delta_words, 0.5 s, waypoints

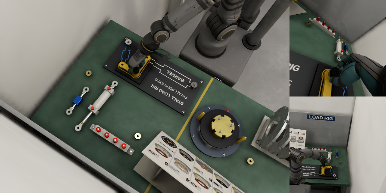R 6 1002 475, 1 100 1, -86 1 -51, 13, tips 12 22 104, 14 59 105, 5 37 55. Base. Camera 1066, 4 94 33, 100 -4 0

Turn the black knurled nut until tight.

R near 1 cw 31 close 13t502516496i501484496m500501498 B500500500
